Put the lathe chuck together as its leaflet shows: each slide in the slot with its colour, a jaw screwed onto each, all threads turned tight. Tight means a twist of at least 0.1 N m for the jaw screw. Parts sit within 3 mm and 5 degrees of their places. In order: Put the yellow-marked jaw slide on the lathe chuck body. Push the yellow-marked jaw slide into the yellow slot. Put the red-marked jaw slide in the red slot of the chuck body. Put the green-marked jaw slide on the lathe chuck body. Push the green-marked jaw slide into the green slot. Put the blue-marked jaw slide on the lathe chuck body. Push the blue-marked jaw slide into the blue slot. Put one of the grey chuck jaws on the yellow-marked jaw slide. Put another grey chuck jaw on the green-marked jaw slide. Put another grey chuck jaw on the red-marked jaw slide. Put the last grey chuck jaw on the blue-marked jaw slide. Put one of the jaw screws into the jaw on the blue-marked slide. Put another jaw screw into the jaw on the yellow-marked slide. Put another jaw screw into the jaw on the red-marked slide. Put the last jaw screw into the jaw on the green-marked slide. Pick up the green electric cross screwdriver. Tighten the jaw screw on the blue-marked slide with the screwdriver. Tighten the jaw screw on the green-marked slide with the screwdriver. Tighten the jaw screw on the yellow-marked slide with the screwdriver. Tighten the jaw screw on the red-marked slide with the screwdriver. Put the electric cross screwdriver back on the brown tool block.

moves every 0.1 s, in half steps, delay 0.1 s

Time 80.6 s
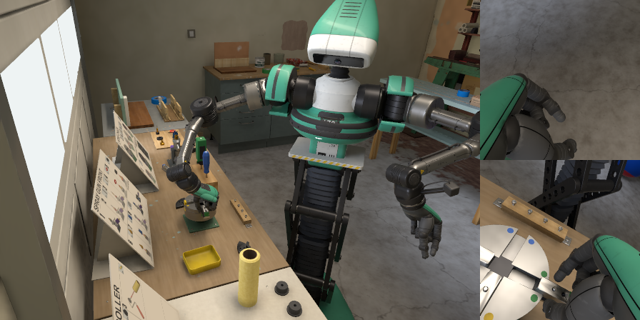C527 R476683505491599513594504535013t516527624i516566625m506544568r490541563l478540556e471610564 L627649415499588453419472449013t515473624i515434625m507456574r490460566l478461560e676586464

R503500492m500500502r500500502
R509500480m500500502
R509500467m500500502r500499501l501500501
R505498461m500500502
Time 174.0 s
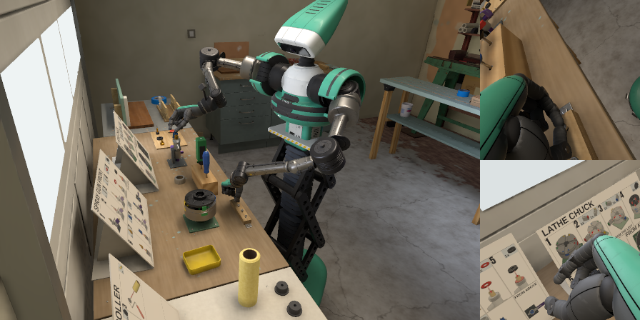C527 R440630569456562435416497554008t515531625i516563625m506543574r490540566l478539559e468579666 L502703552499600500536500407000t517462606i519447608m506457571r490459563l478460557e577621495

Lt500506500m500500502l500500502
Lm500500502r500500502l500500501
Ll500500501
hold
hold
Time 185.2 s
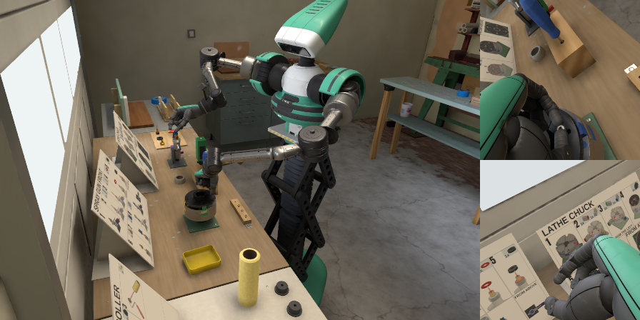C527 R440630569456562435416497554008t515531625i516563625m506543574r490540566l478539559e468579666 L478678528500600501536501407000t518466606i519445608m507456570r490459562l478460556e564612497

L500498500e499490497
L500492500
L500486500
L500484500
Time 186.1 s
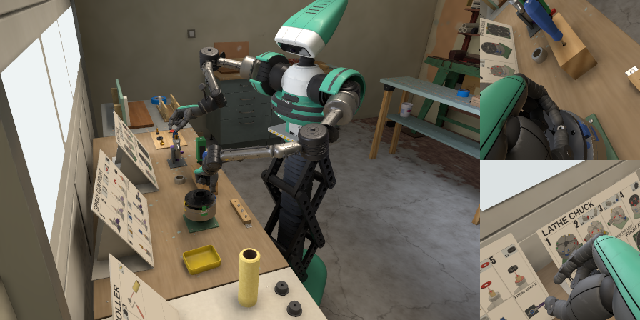C527 R440630569456562435416497554008t515531625i516563625m506543574r490540566l478539559e468579666 L478676528500600501536501407000t518466606i519445608m507456570r490459562l478460556e564610497

L502508501
L500508500
L497508501
L497506501
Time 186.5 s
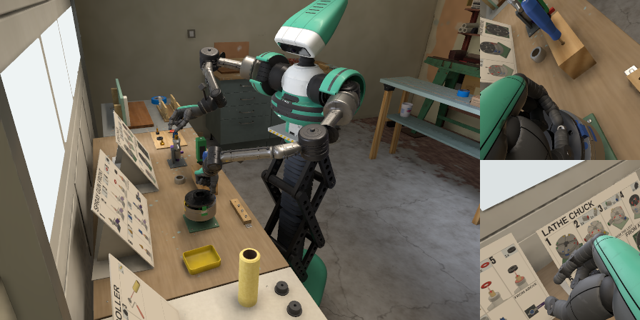C527 R440630569456562435416497554008t515531625i516563625m506543574r490540566l478539559e468579666 L478677528500600501536501407000t518466606i519445608m507456570r490459562l478460556e564611497

L497506501
L500504500
hold
hold
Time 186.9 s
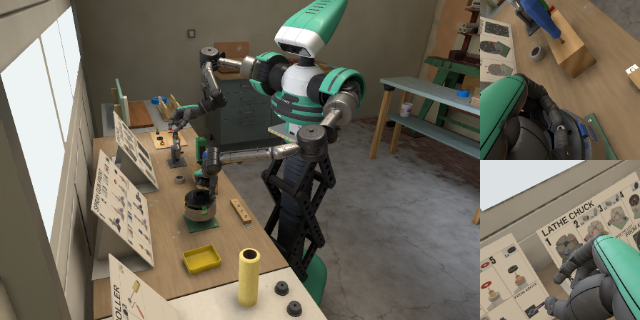C527 R440630569456562435416497554008t515531625i516563625m506543574r490540566l478539559e468579666 L478678528500600501536501407000t518466606i519445608m507456570r490459562l478460556e564611497

hold
L500496500
L500490500
L500486500
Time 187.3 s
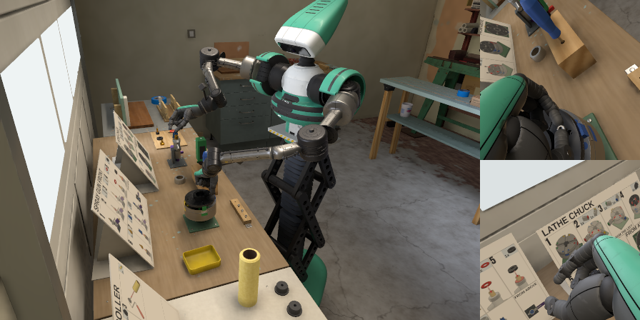C527 R440630569456562435416497554008t515531625i516563625m506543574r490540566l478539559e468579666 L478678528500600501536501407000t518466606i519445608m507456570r490459562l478460556e564611497

L500486500
L500490500
hold
hold
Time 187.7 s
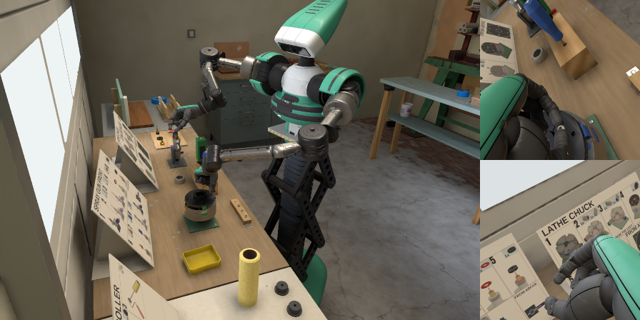C527 R440630569456562435416497554008t515531625i516563625m506543574r490540566l478539559e468579666 L478676528500600500536501407000t518466606i519445608m507456570r490459562l478460556e564610497

hold
L500502500
L499504497
L499506497
L501508498
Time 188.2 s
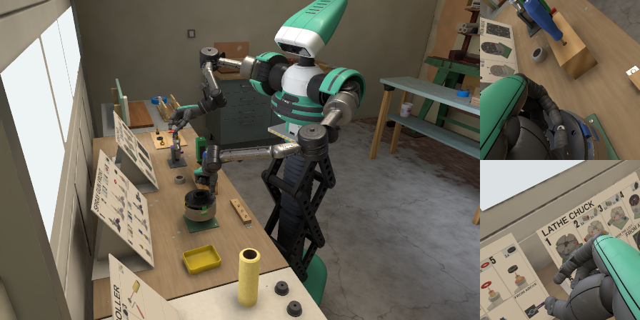C527 R440630569456562435416497554008t515531625i516563625m506543574r490540566l478539559e468579666 L478676528500600501536501407000t518466606i519445608m507456570r490459562l478460556e564611497

L500508500
L497506501
L497506501
hold
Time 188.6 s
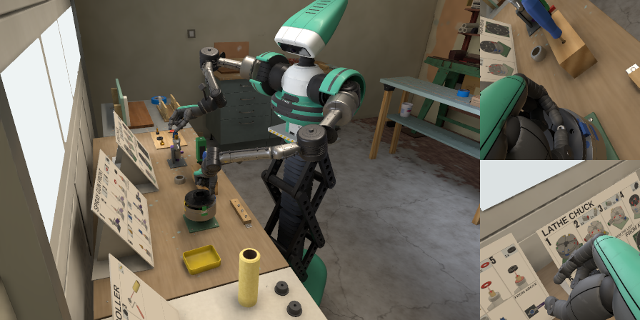C527 R440630569456562435416497554008t515531625i516563625m506543574r490540566l478539559e468579666 L477678528500600501536501407000t518466606i519445608m507456570r490459562l478460556e564611498

L500502500
hold
hold
L502502501
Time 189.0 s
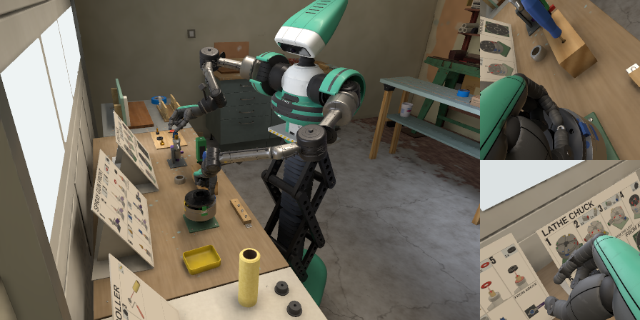C527 R440630569456562435416497554008t515531625i516563625m506543574r490540566l478539559e468579666 L477678528500600501536501407000t518466606i519445608m507456570r490459562l478460556e563612498

L502504501
L503506499
L500500500
hold
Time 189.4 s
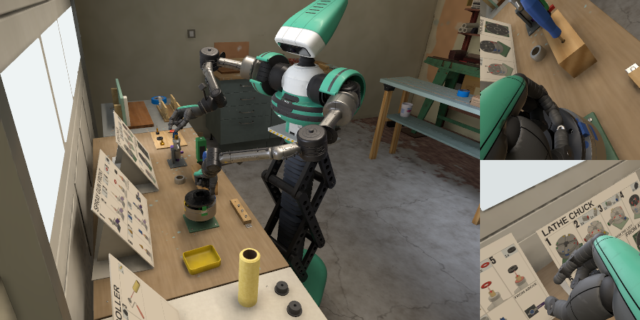C527 R440630569456562435416497554008t515531625i516563625m506543574r490540566l478539559e468579666 L478678528500600501536501407000t518466606i519445608m507456570r490459562l478460556e564612498

hold
hold
hold
hold
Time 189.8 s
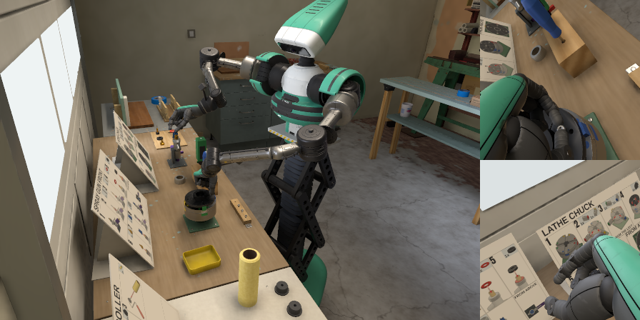C527 R440630569456562435416497554008t515531625i516563625m506543574r490540566l478539559e468579666 L477678528500600501536501407000t518466606i519445608m507456570r490459562l478460556e563612498

L500494500
L500488500
L500482500
L500482500
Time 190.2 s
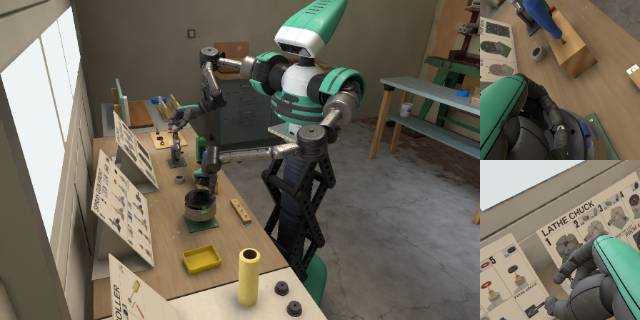C527 R439630569456562435416497554008t515531625i516563625m506543574r490540566l478539559e468579666 L477677528500600501536501407000t518466606i519445608m507456570r490459562l478460556e564611497

hold
hold
hold
L502502501
L502504501
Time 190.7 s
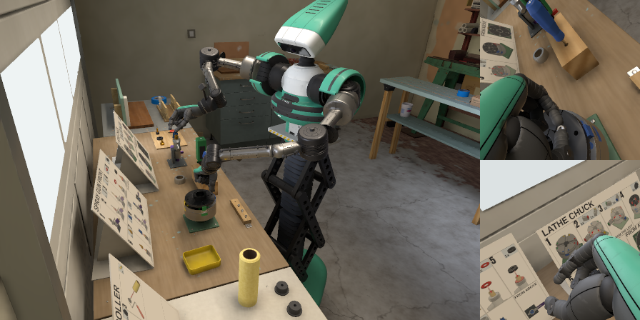C527 R440630569456562435416497554008t515531625i516563625m506543574r490540566l478539559e468579666 L477675528500600501536501407000t518466606i519445608m507456570r490459562l478460556e564610497

L503506499
L503508499
L503508499
L502510501
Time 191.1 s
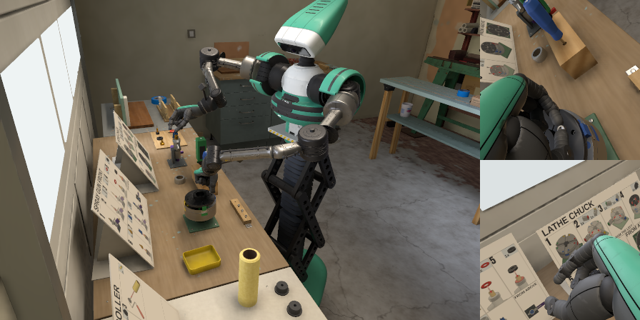C527 R440630569456562435416497554008t515531625i516563625m506543574r490540566l478539559e468579666 L478677528500600501536501407000t518466606i519445608m507456570r490459562l478460556e564611497

L500508500
L497506501
L497504501
L499504502
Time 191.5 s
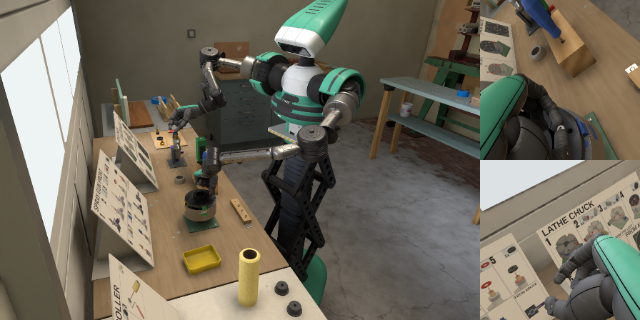C527 R440630569456562435416497554008t515531625i516563625m506543574r490540566l478539559e468579666 L478678528500600501536501407000t518466606i519445608m507456570r490459562l478460556e564612498

hold
hold
L500498500
L500492500
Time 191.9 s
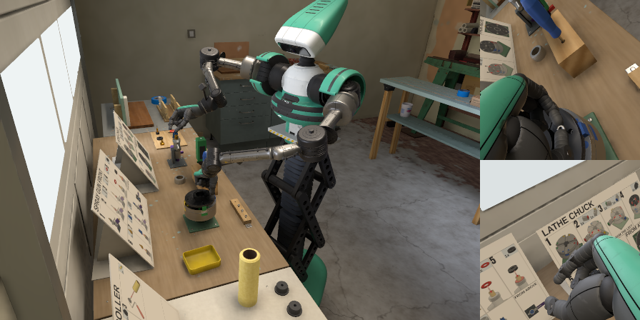C527 R440630569456562435416497554008t515531625i516563625m506543574r490540566l478539559e468579666 L478678528500600501536501407000t518466606i519445608m507456570r490459562l478460556e564612498

L500486500
L500484500
hold
hold
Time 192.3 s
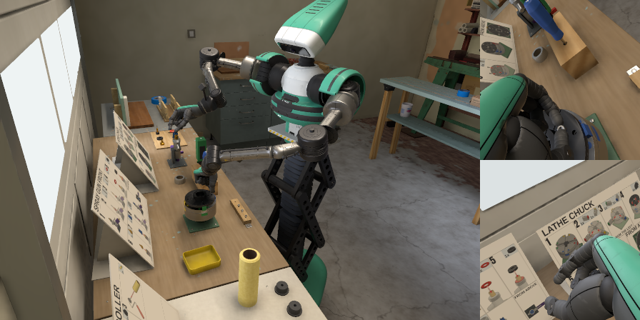C527 R439630569456562435416497554008t515531625i516563625m506543574r490540566l478539559e468579666 L477676528500600500536501407000t518466606i519445608m507456570r490459562l478460556e564611497

hold
L504502499
L510504497
L508508496
L503510499
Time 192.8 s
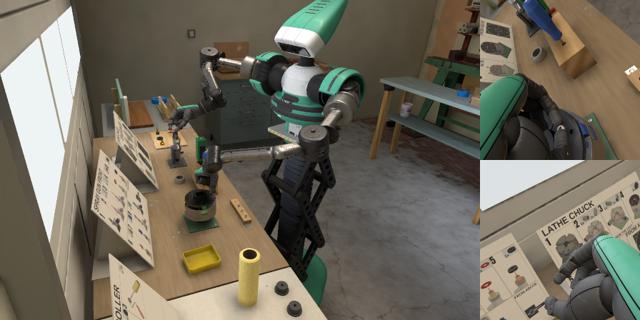C527 R439630569456562435416497554008t515531625i516563625m506543574r490540566l478539559e468579666 L479676527500600500536500407000t518466606i519445608m507456570r490459562l478460556e565611497

L499508502
L497506501
L497504501
L500504500
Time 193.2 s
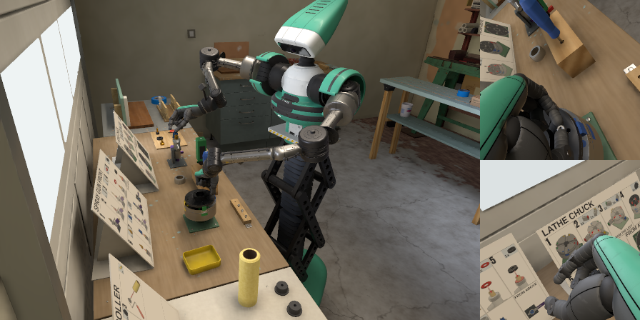C527 R439630569456562435416497554008t515531625i516563625m506543574r490540566l478539559e468579666 L478678527500600501536501407000t518466606i519445608m507456570r490459562l478460556e565612497

L500504500
hold
hold
hold
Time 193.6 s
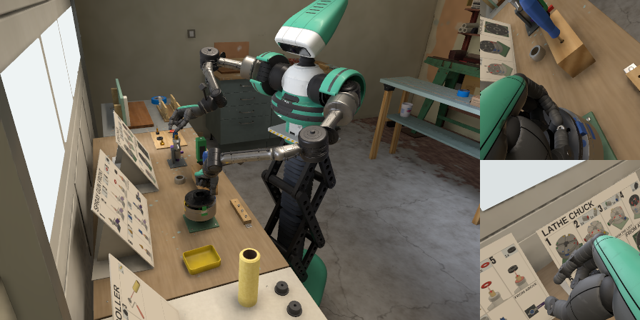C527 R440630569456562435416497554008t515531625i516563625m506543574r490540566l478539559e468579666 L478678527500600501536501407000t518466606i519445608m507456570r490459562l478460556e564612497

L500496500
L500490500
L500486500
L500484500
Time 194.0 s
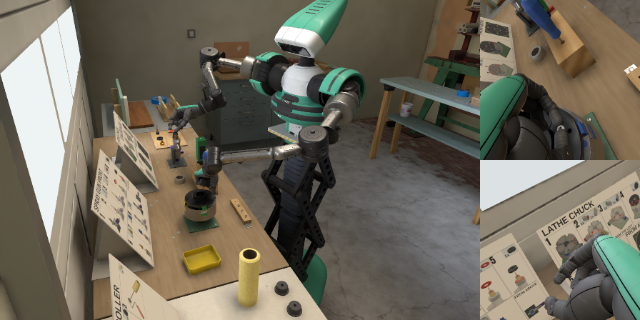C527 R439630569456562435416497554008t515531625i516563625m506543574r490540566l478539559e468579666 L478677527500600501536501407000t518466606i519445608m507456570r490459562l478460556e565612497

hold
hold
hold
L500502500
L500506500
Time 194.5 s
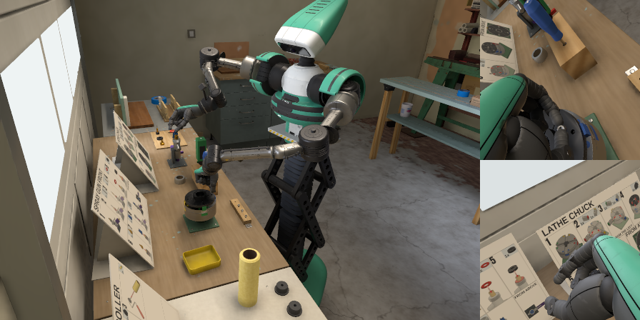C527 R440630569456562435416497554008t515531625i516563625m506543574r490540566l478539559e468579666 L478676527500600500536501407000t518466606i519445608m507456570r490459562l478460556e565611497

L499508502
L499510502
L497508501
L497506501
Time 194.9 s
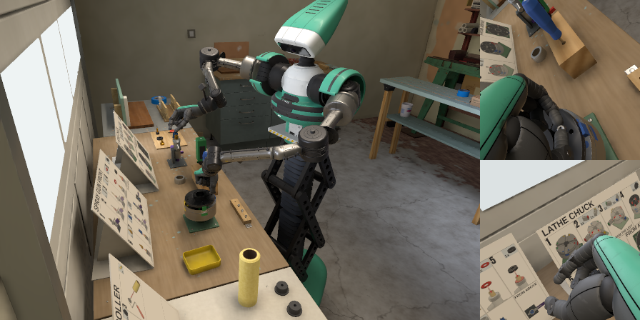C527 R440630569456562435416497554008t515531625i516563625m506543574r490540566l478539559e468579666 L478677527500600501536501407000t518466606i519445608m507456570r490459562l478460556e564612497

L497504501
L500504500
hold
hold
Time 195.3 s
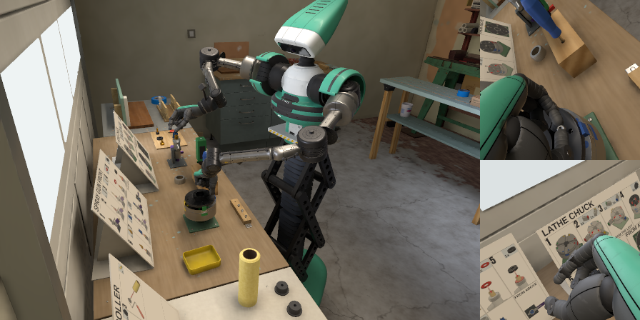C527 R440630569456562435416497554008t515531625i516563625m506543574r490540566l478539559e468579666 L478678528500600501536501407000t518466606i519445608m507456570r490459562l478460556e564613498

hold
L500496500e499490497
L500490500
L500486500
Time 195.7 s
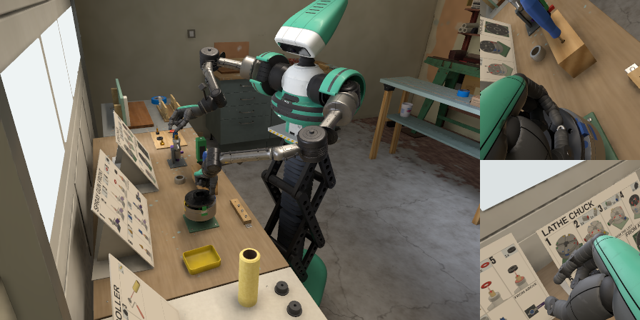C527 R440630569456562435416497554008t515531625i516563625m506543574r490540566l478539559e468579666 L478678528500600501536501407000t518466606i519445608m507456570r490459562l478460556e564612498

L500486500
L500488500
hold
hold
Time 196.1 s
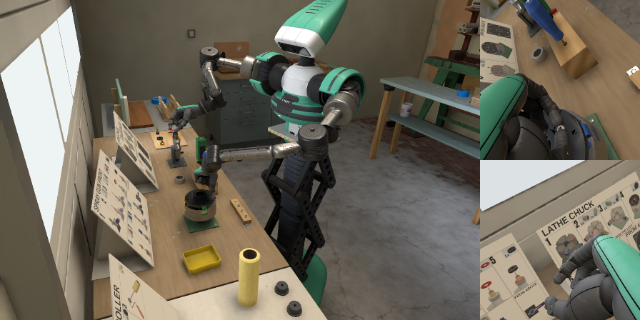C527 R440630569456562435416497554008t515531625i516563625m506543574r490540566l478539559e468579666 L478676528500600501536501407000t518466606i519445608m507456570r490459562l478460556e564611497

hold
L503504499
L505508498
L504510499
L502510501
